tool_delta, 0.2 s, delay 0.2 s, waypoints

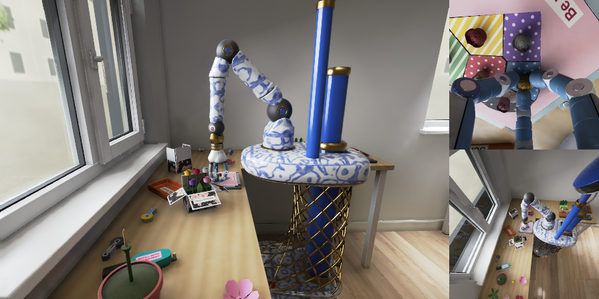R -40 416 1020, 0 100 0, 21 0 -98, 14, tips 0 -15 146, 13 8 146, -13 7 146. Base. Camera 445, 0 26 97, 100 2 0

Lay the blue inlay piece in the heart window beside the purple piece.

R500500492500500500516t500491500i508503500m493505500
